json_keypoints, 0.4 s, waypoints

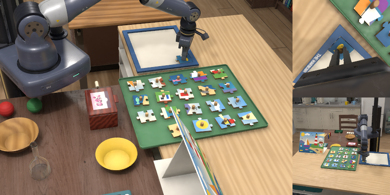R 279 593 29, 0 0 -100, 53 -85 0, 14. Base. Camera 1191 -486 1011, -55 51 -66, 66 75 3
{"arm": {"points": [279.9, 593.0, 149.4, 270.4, 607.1, 29.4, 288.5, 578.3, 29.4]}, "base": [0.0, 0.0, 0.000]}

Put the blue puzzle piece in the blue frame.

{"arm": {"points": [280.3, 592.9, 150.7, 266.7, 613.6, 30.7, 293.1, 571.7, 30.8]}}
